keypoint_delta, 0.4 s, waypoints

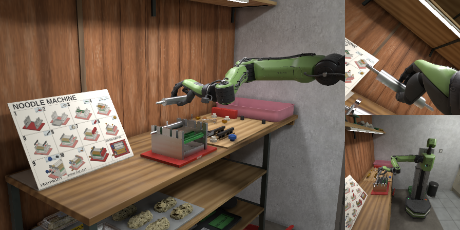R 20 236 1350, -58 65 50, -47 -76 44, 25, tips 15 26 124, 24 66 125, 6 66 125, -10 43 56. Base. Camera 469, 0 22 98, 100 0 0

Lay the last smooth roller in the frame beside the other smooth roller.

R498564509493491503505514489t502518495i499491497m501495498r500500500 B500500500
